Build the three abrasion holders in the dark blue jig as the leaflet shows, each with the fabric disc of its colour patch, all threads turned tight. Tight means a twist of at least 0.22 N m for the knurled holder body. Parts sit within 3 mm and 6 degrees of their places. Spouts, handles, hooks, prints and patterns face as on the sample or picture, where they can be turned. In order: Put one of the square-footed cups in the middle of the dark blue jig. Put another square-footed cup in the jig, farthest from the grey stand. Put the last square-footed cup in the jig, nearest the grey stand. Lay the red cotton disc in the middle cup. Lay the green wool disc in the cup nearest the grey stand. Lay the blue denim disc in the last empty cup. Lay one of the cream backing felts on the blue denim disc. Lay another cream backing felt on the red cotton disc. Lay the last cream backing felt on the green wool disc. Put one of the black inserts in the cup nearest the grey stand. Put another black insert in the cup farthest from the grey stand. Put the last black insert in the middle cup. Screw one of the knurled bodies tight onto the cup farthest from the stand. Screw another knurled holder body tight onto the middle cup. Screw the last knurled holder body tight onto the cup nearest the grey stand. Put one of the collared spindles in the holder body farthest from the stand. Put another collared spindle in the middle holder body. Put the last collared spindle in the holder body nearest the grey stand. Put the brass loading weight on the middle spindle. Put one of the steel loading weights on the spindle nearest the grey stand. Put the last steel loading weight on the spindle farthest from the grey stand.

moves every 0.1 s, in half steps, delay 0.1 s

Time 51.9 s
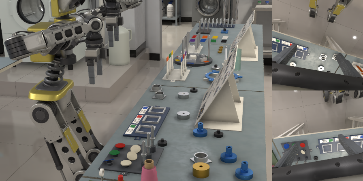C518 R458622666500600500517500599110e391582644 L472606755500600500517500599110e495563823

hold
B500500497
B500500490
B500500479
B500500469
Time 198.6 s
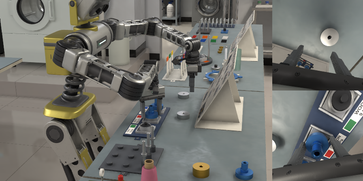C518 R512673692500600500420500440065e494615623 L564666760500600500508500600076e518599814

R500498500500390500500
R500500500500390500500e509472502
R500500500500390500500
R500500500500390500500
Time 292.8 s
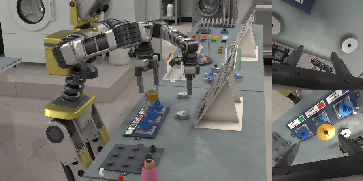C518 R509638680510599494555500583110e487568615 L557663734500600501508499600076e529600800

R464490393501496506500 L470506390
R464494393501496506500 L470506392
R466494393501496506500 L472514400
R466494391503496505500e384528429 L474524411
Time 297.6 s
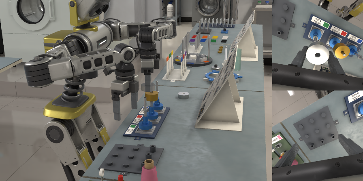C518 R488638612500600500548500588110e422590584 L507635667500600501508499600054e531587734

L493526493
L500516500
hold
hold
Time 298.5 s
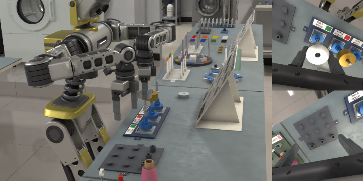C518 R488638612500600500548500588110e421590584 L506643666500600500508500600054e531591733

L500530500
L500534500
L500534500
L498528500
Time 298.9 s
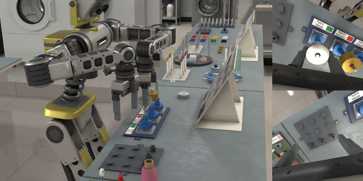C518 R488638612500600500548500588110e421590584 L506650666500600500508500600054e531595733

L498520500
L500510500
hold
hold
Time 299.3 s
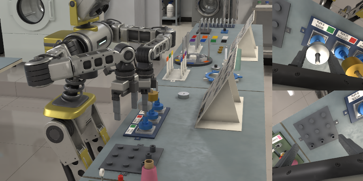C518 R488638612500600500548500588110e421590584 L506653666500600500508500600054e531596733

L500502500500500500522
hold
hold
hold
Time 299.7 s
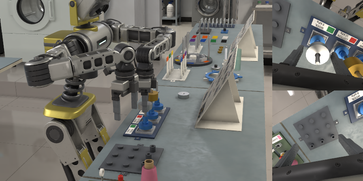C518 R488638612500600500548500588110e421590584 L506653666499600500508500600076e531597733

L500490500
L500474500
L503452504
L504430509
L514430528
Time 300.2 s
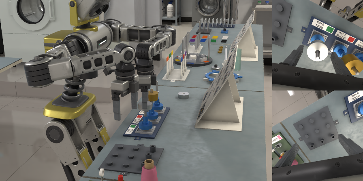C518 R488638612500600500548500588110e421590584 L506646667500600500508500600076e532592734

L527446556
L541470582
L548488597
L551504602
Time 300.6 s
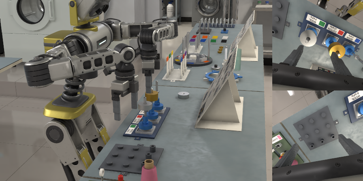C518 R488638612500600500548500588110e421590584 L512636680500600500508500600076e537588751

L551516602
L551522600
L551524600
L551526600
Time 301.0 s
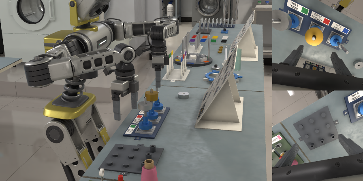C518 R488638612500600500548500588110e421590584 L523639702500600500508500600076e537592775

L549528600
L549530600
L550530598e460506596
L550530598
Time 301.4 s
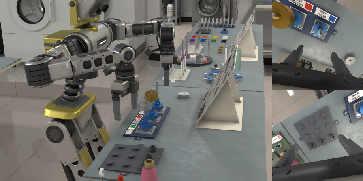C518 R488638612500600500548500588110e421590584 L535646726499600500508500600076e530595798

L551528600
L551530600
L550534598
L547540595
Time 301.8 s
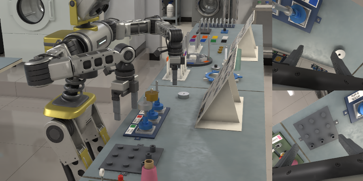C518 R488638612500600500548500588110e421589584 L546653747499600500508500600076e519597814

L545546593
L541554584500500498500
L534562567
L523560544
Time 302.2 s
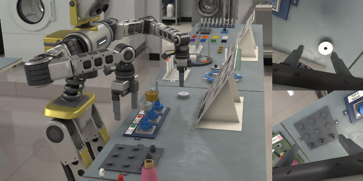C518 R488638612500600500548500588110e421589584 L554663764500600500508500600076e511599822

L510546520
L503528505
L500512500
hold
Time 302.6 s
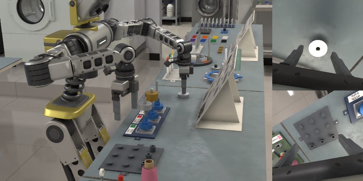C518 R488638612500600500548500588110e421589584 L556671768500600500508500600076e510601822

hold
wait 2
L500500498
hold
hold
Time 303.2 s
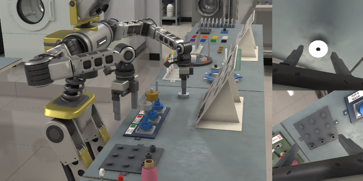C518 R488638612500600500548500588110e421589584 L556671768500600500508500600076e510601822

hold
L500518500
L500534500
L500538502
L500530502
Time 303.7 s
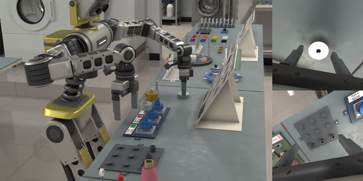C518 R488638612500600500548500588110e421589584 L556676768500600500508500600076e511602821

L500518500
hold
hold
hold
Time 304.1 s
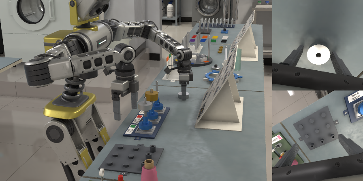C518 R488638612500600500548500588110e421589584 L556679768500600500508500600076e511603821

L500500500500500500468
hold
hold
hold
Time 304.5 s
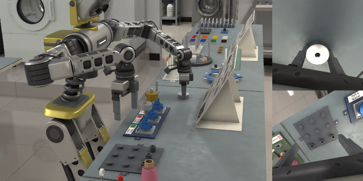C518 R488638612500600500548500588110e421589584 L556679768500600500508500600054e511603821

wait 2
L500490500
L500476500
L496450493
L486426480
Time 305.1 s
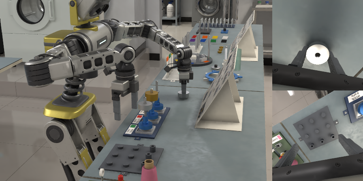C518 R488638612500600500548500588110e421589584 L555674767500600500508500600054e511602821

L475412464e502476502
L464414450e513476491
L455424438e521480484
L449434429
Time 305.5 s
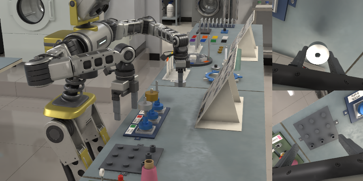C518 R488638612500600500548500588110e422590584 L548657757500600500508500600054e513597820

L444440425
L444446423
L444450422
L443452420
